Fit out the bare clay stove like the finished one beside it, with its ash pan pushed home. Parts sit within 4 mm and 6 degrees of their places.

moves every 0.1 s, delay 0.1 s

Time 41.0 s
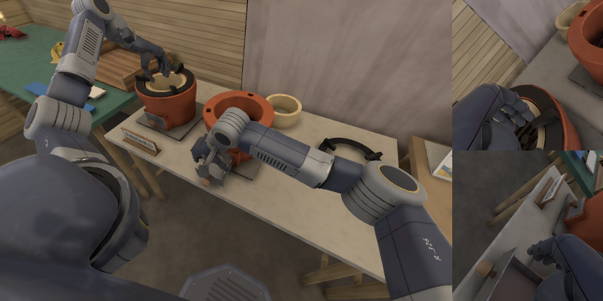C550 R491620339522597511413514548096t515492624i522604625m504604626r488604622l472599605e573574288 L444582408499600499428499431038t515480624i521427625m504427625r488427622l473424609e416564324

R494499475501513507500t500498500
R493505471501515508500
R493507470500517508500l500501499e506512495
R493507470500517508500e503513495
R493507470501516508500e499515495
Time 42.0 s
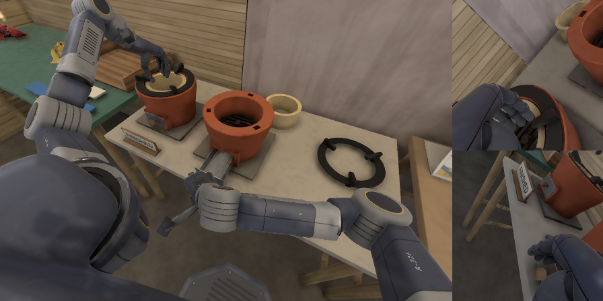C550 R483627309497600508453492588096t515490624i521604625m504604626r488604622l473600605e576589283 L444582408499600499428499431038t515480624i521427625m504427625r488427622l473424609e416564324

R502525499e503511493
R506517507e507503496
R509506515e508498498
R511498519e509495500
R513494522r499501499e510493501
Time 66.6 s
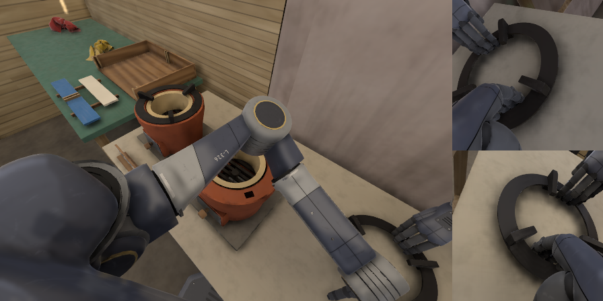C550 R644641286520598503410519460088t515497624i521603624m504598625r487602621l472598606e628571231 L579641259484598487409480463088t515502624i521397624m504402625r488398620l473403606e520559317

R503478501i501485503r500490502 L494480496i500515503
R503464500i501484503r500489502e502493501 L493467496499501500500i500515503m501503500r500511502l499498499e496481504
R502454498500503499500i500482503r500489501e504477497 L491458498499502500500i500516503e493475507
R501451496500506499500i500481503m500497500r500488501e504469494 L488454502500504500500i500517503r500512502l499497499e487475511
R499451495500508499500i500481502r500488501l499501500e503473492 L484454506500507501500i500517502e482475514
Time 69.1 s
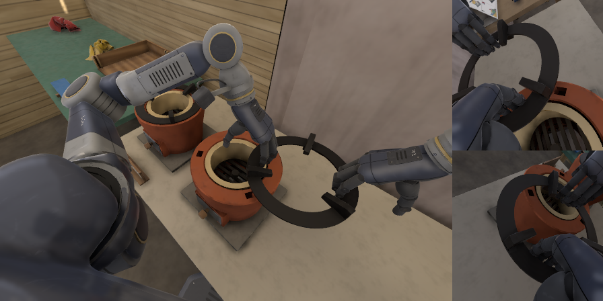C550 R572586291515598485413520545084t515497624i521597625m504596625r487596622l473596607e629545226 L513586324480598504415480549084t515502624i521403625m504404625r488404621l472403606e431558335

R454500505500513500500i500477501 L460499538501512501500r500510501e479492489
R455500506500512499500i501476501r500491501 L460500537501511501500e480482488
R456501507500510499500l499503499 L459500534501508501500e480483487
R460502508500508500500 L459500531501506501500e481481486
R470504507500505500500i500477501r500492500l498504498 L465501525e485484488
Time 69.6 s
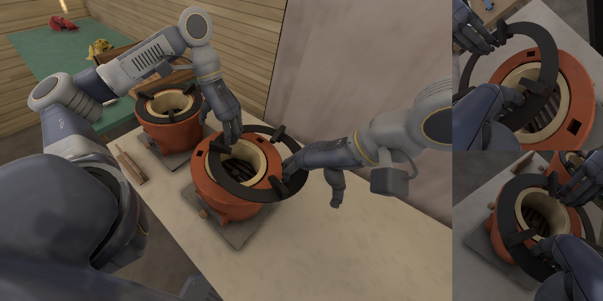C550 R545586297512598482425521563084t515497624i522597625m504596625r488596622l473595607e623538246 L494586343481598508428481566084t515502624i521404625m504404625r488404622l472403606e421554329

R481505504l499503498 L473502518502501501500r500509500l499500500e488490490
R493503499 L483500511e493494494
Le498497498
Rl499504498 Ll500499499
Rr500492501
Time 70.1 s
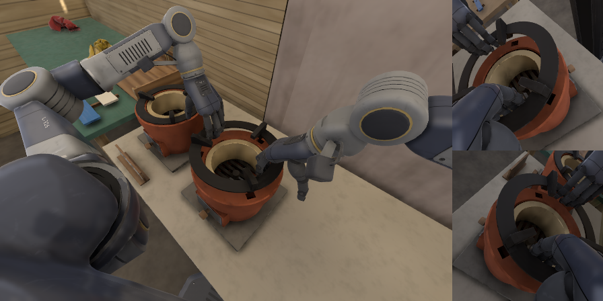C550 R534588302510598482428520567084t515497624i522597625m504596625r488596622l472596606e616535256 L485588349481598510431480570084t515502624i521403625m504404625r488404621l472404607e417550325

L494498504l500498499
Ri499476500 Li500522502
R505504493501500498500r499492500 L495501504502499500500r499508501l499497499
R507511492503500497500l500501499 L496506503504498499500l499497499
R507515492503500497500 L496509503504498498500
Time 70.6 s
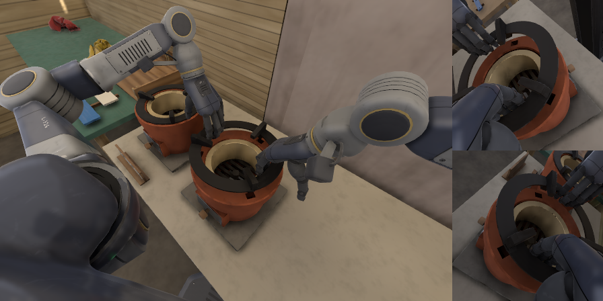C550 R534588302511598483428520567084t515497624i521596625m504596625r488596622l472598606e616535256 L485589349481598510431479569084t515502624i521403625m504404625r488404621l473403606e417550325

R506514492502500498500i500478501r500494501 L495509503503499499500
R505511493l499502499 L495508503i500524501
R504508494 L496506503502499500500
R503506496 L497504502i500525501
R501503497i500479502r500494500 L498501501l500501500e499498499
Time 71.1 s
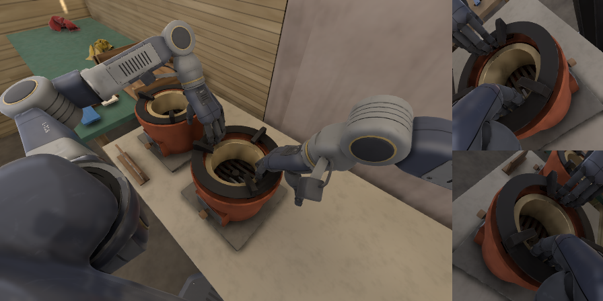C550 R534594302513598486429519567083t515497624i521595625m504596625r487596622l473596606e617537257 L485594349483598514430478568084t515502624i521404625m504404625r487404622l472402606e415554324

R500501498m500501500r500495500l499503498 L498500501
R500501498r500497500l499503499 L499500500i499519500r500505500
R500501498i500483501l500502499 L499500500r500504500
R500501498i500486500r499500500l500501500 L499500500i499516501m500496501r500502500
R500501498i499488500 L500500499i500513501m500494501r500501500
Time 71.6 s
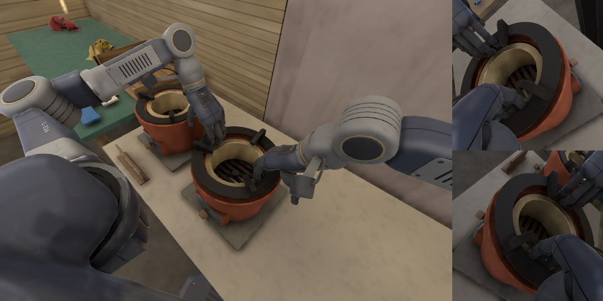C550 R533595303513598486429519568081t515497624i521589627m504596625r488593622l472598606e616537259 L486595348483598514430478568079t515502624i521410626m504407625r487408622l473406607e414553324

R500501499i499491500r500503500 L501500499i500511501r501500500
R499500500i500494500r501504500 L501500498i500508500m500492500r500499500
R497499501i500497500 L503499497i500505500m500500499r500496500
R497499501i500499500 L503499497i500502500r500496499
Ri500502500 Li500499500m500503500r500496499
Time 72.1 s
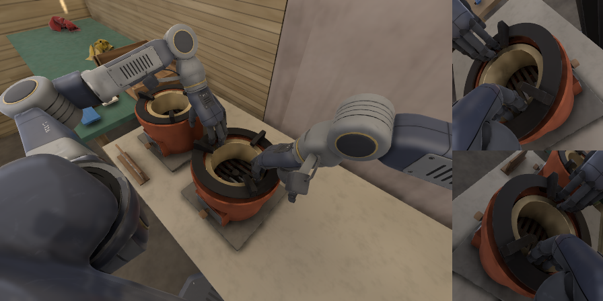C550 R531595305513598486429519567079t515497624i521585627m504596625r488596622l473596607e614538261 L487595347483598514429478567079t515503624i521415627m504401625r487407622l473406607e415554324

R500499499i500507499 Li500499500
Ri500510499 Li501496500r500499500
Ri500508499 Li501495500
Ri500505499 Li500493499
L501499498i500494499
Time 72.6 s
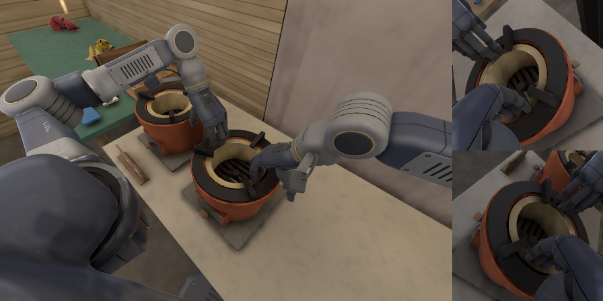C550 R531595305513598486429519567083t515497624i521594626m504596625r488596622l473596607e614537261 L488595347483597515429478567080t515503624i521410627m504404625r487403621l473406607e415553324

R502500497i500501500 L502499497
hold
Li500499500
hold
hold
R500486499 L500486499
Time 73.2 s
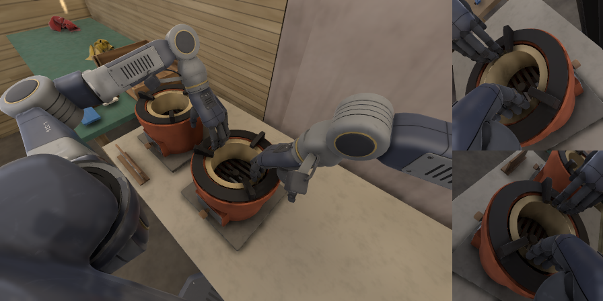C550 R532595305513598486429519567084t515497624i521596625m504596625r488596622l473596607e614538261 L488595347483597515430478567084t515502624i521404626m504404625r487403621l473406607e415554324

R501472498e498487496 L500472499e504484502
R504462495e501491495 L497462502e505478500
R508457490e504499494 L492457506e505481501
R514458483e508505490 L485457512e505492504
R519463478e511506487 L479462516e508499505
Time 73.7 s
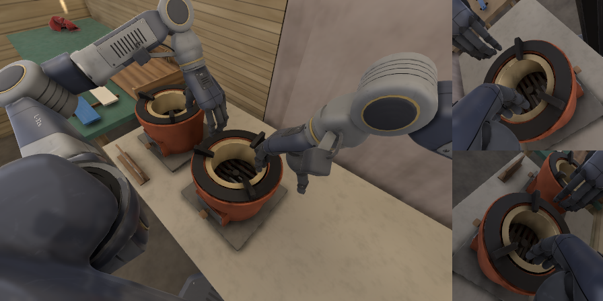C550 R533580303513598486429519568084t515497624i521596625m504596625r488596622l473596607e615535258 L486579348483597515430478567084t515502624i521404626m504404625r487403621l473406607e417546324

R517471480e509504487 L482472514e507501506
R513479485e505504493 L490485507
R507489491e502505499 L497495502
Re500502501
hold
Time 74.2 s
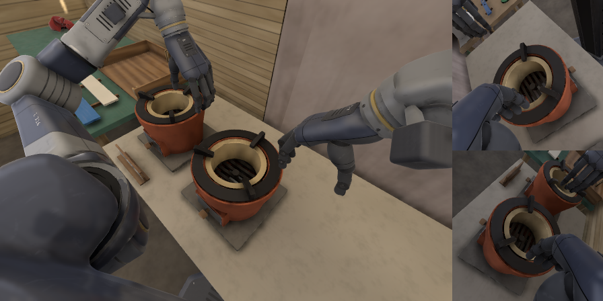C550 R541566295513598486429519568084t515497624i521596625m504596625r488596622l473596607e619537253 L479567354483598515429478567084t515502624i521404626m504404625r487403621l473406607e419545326

hold
hold
hold
hold
hold
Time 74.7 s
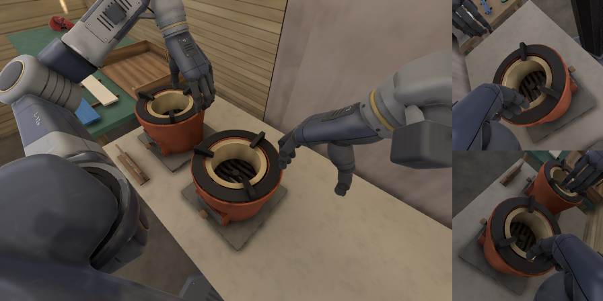C550 R541566294513598486429519567084t515497624i521596625m504596625r488596622l473596607e619537253 L479567355483597515430478567084t515502624i521404626m504404625r487403621l473406607e419545326

hold
hold
hold
hold
hold
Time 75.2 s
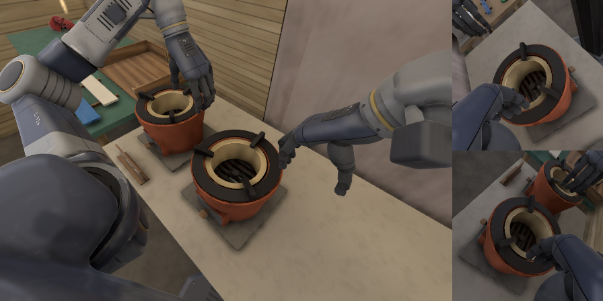C550 R541566295513598486429519567084t515497624i521596625m504596625r488596622l473596607e619537253 L479567355483597515430478567084t515502624i521404626m504404625r487403621l473406607e419545326

done
